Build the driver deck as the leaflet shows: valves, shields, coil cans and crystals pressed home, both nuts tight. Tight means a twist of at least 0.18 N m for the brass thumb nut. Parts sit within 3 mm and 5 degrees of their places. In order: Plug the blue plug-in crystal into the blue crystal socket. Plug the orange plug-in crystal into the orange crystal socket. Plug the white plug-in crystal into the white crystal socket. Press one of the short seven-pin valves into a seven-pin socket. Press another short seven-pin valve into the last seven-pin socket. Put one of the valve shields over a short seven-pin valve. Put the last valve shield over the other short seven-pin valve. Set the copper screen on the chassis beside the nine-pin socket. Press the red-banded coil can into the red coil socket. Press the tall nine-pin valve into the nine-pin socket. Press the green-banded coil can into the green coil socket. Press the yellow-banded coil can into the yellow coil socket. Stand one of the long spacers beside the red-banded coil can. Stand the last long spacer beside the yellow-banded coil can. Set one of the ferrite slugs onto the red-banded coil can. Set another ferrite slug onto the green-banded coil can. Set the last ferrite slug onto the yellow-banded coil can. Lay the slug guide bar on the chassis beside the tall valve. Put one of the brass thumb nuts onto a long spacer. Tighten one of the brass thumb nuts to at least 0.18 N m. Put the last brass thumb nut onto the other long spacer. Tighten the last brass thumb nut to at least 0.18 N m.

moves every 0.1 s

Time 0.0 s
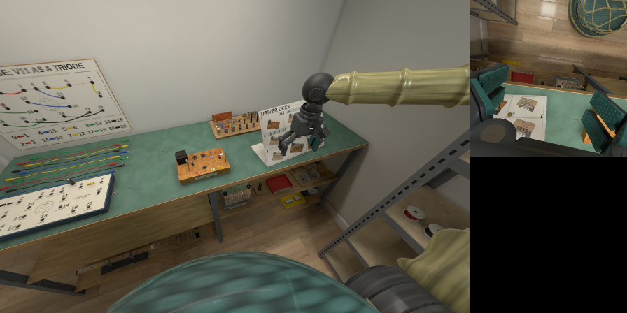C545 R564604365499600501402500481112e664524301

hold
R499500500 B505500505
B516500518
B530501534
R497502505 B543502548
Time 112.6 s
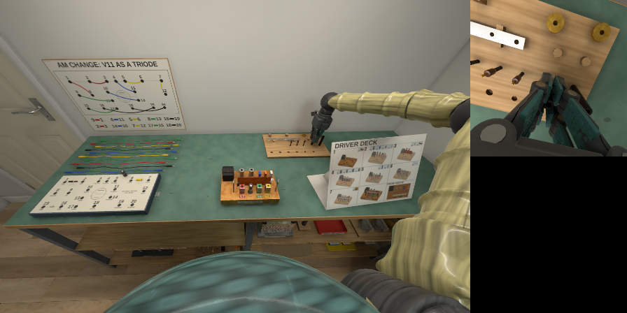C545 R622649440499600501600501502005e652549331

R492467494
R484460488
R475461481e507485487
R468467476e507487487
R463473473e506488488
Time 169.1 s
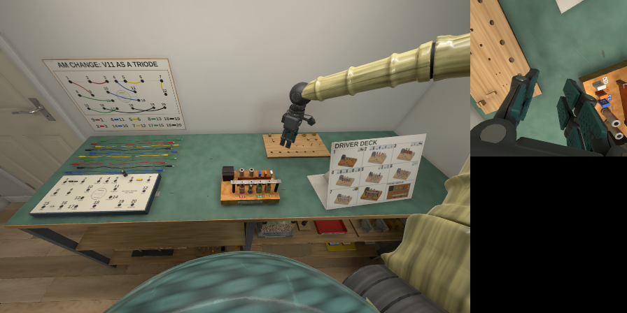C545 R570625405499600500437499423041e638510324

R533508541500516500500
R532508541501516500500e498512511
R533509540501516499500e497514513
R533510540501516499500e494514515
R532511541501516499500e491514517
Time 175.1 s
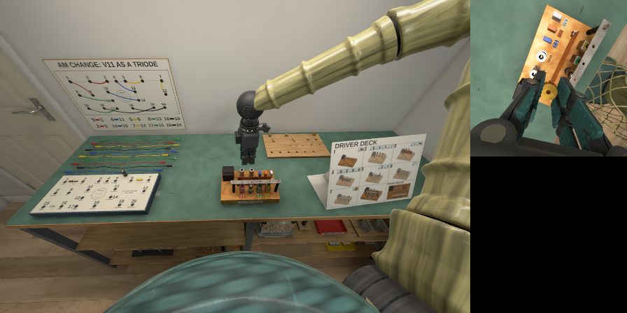C545 R515617364500600501519501402021e614496332

R465507466499484501500e472496513
R471511472499487501500e474500513
R479513479499492501500e479502512
R487513487e484503509
R493511493500499500500e490503507
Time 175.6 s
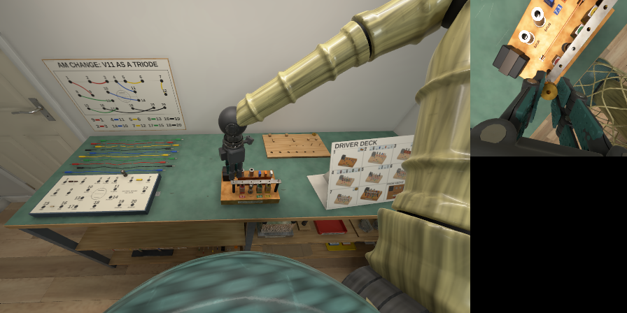C545 R503623352500600500534500406021e601495339

R497508497e495503505
R499504500e498502502
R500502500e500501501
hold
hold
hold
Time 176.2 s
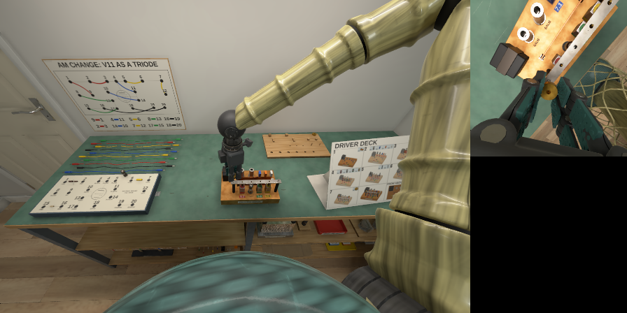C545 R503624352500600500535500406021e599496340

R500506500
R500512499500500501500
R500512499
R500509500
R500508500
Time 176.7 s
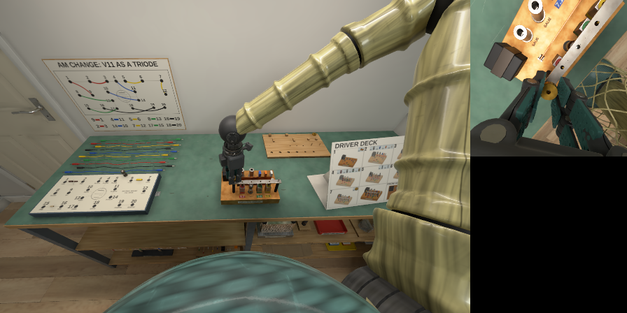C545 R503629351499600500535500406021e597498342

R500507500500504500500
R500504500500522500500e491494499
R500501500500541500500e485485493
R499499500500551500500
R499499500500555499500e476477488
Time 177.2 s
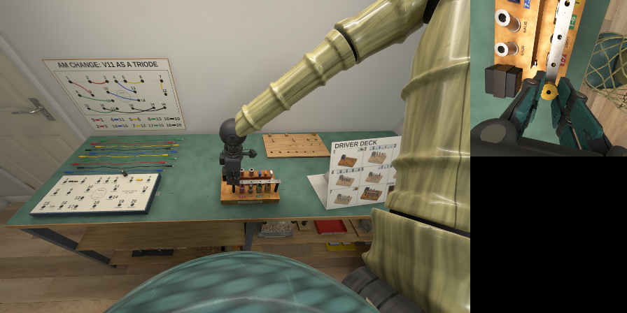C545 R503631352499600500483500401021e591492340

R499499500500555499500
R499499500500555500500
R499499500500555500500e467475483
R499499500500555499500
R499499500500555500500e463477481
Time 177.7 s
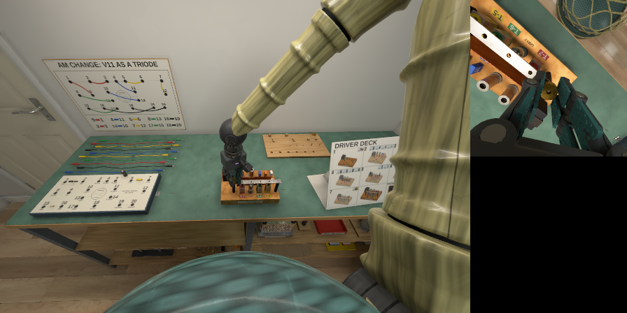C545 R503632352499600500410499456021e574479332

R499499500500555499500
R499499500500555499500e459480478
R499499500500555499500
R499498500500554499500e459484479
R499498500501554499500
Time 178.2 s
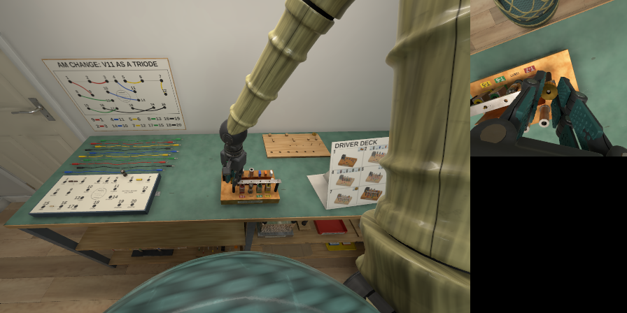C545 R503632351499600499417499556021e552469321

R499498500500555499500e462489480
R499498500500555499500
R499498500500554499500e467494481
R499498500500552499500
R499498500500534499500
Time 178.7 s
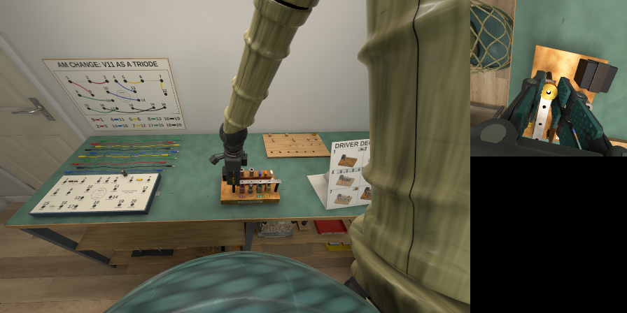C545 R503632351499600500516500599021e534465311

hold
R499498500500501500500
hold
R500500500500500500500
hold
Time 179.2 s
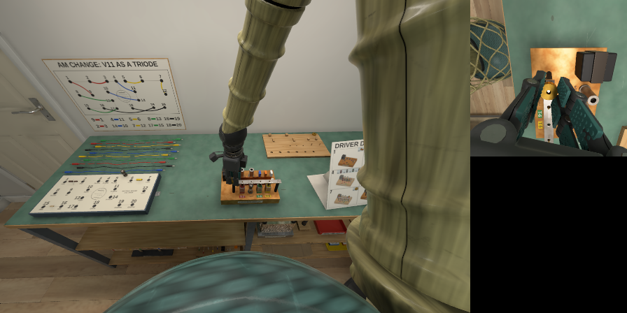C545 R503632351500600500527500596021e531465310

hold
hold
R500500500500500500500
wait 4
R499499500500476500510
R499498500500452500500
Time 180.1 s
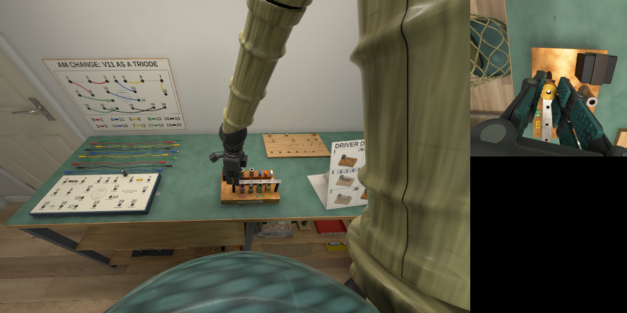C545 R503632352500600500513500599026e533465311

R500499500500445501500e534503516
R500500500500445501500e537506518
R500500500500445500500e537508519
R500500500500446500500
R500500500500446500500e540512520
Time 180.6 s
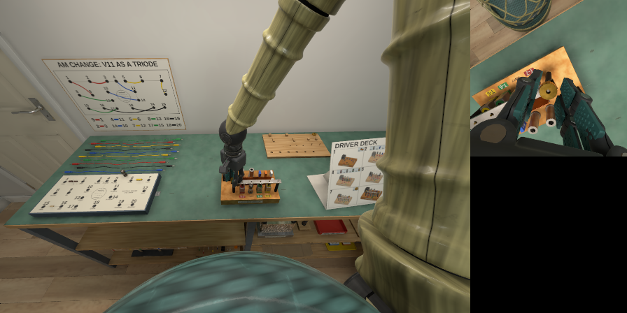C545 R503631351500600500421500561031e552469320

R500500500500446500500
R500500500500446500500e542518521
R499500500500445501500
R499500500500445501500e541524521
R500500500500446500500
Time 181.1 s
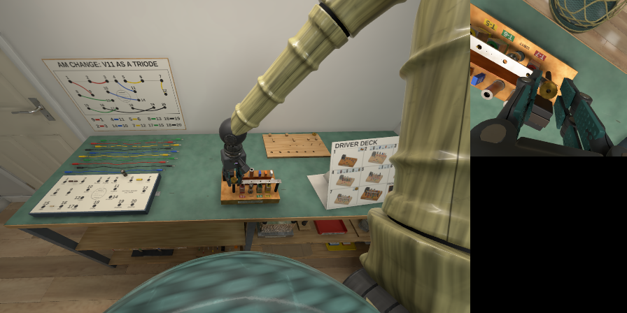C545 R503631352499600500408499462031e575479332

R500500499500446500500e534525518
R499500499500445500500
R500501500500445500500e529526516
R500501500500446500500
R499500500500447500500e523524512
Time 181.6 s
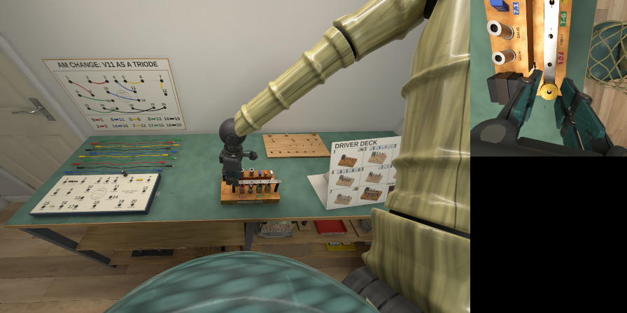C545 R503631352499600500486500401031e591493340

R499500499500447500500
R500500499500448500500e518521509
R500500500500448500500
R499500500499448500500e515520508
R499500500500448500500
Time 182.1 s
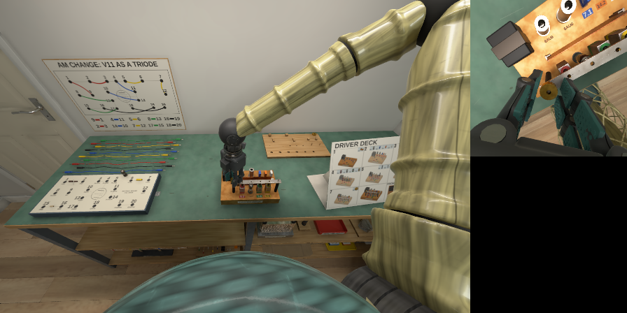C545 R503631352500600500576500435031e601504345

R500500500500448500500e513517506
R500500499500448500500
R500500499500448500500e511516506
R499500500499448500500
R500500500499448500500e509515504
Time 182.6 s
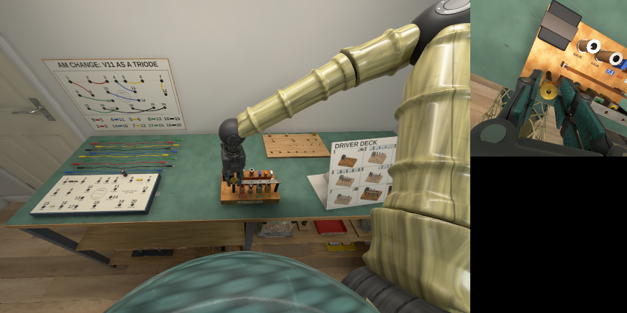C545 R503631352500600500596500528031e607513348

R499500500500448501500
R500500499500457501500e507512503
R500500500500478500500
R500501500500505500469
R499500500500531500500e495493498
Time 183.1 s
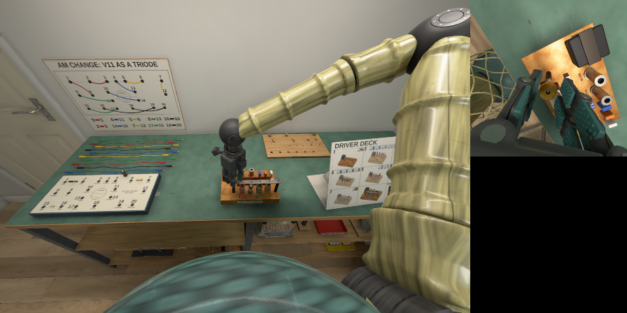C545 R503632352499600500569501573028e609517349

R499499499500547500500
R499499500500552500500e492487496
R499499500500552499500
R499499500500552499500e491487496
R499499500500552500500
